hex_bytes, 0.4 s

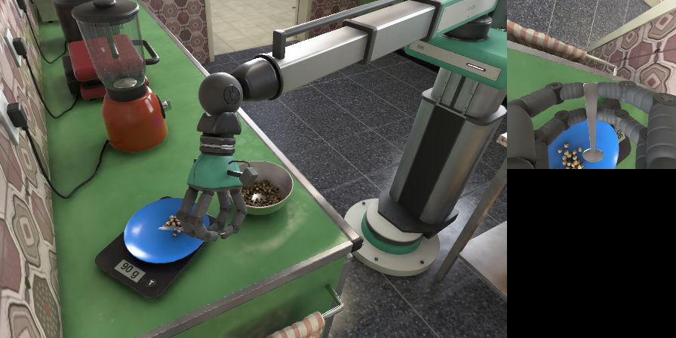R -73 483 381, -8 84 -54, -66 -45 -60, 9, tips 18 -13 130, 18 12 129, -18 12 136, -18 -12 136. Camera 598, 0 65 76, 100 0 0

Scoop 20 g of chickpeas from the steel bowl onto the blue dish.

83D79F7E57C57B97C9FFF800800800800800800800800800800800800
